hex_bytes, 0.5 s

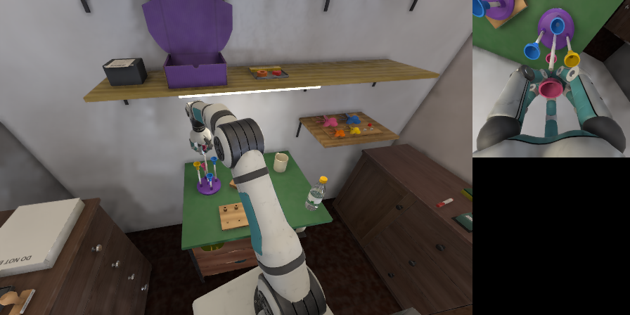R -175 583 732, -3 98 17, -95 -8 30, 11, tips 0 -15 146, 13 -4 145, 7 10 145, -7 10 145, -14 -4 145. Base. Camera 1669, 0 66 76, 100 0 0

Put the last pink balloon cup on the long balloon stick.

8277CD835800800800FFF800800800800800800800800800800800800800800800800800800
